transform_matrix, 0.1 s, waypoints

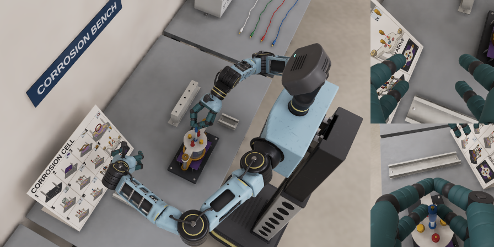R 355 134 1133, 14 81 -57, 99 -17 0, 0, tips 19 -3 130, 19 6 130, -19 11 131, -19 -11 131. L 512 363 1070, 29 -60 -74, -90 -43 0, 59, tips 19 38 131, 19 -38 131, -19 -38 131, -19 37 131. Base. Camera 49 750 2329, 25 -43 -87, -84 -54 3
right matrix: 0.091 0.986 0.139 0.355 0.559 -0.166 0.812 0.134 0.824 0.004 -0.566 1.133; gripper: 0.000; thumb: 0.019 -0.003 0.130; index: 0.019 0.006 0.130; middle: -0.019 0.011 0.131; ring: -0.019 -0.011 0.131
left matrix: 0.315 -0.905 0.287 0.512 -0.673 -0.426 -0.605 0.363 0.669 -0.003 -0.743 1.070; gripper: 0.059; thumb: 0.019 0.038 0.131; index: 0.019 -0.038 0.131; middle: -0.019 -0.038 0.131; ring: -0.019 0.037 0.131
base: 0.000 0.000 0.000

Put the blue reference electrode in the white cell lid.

right matrix: 0.101 0.985 0.142 0.355 0.552 -0.174 0.815 0.134 0.828 -0.004 -0.561 1.106; thumb: 0.019 0.020 0.114; index: 0.019 -0.028 0.104; middle: -0.019 -0.026 0.104; ring: -0.019 0.026 0.104
left matrix: 0.315 -0.905 0.287 0.512 -0.673 -0.426 -0.604 0.364 0.669 -0.003 -0.743 1.070; ring: -0.019 0.038 0.131
base: 0.001 -0.001 0.000
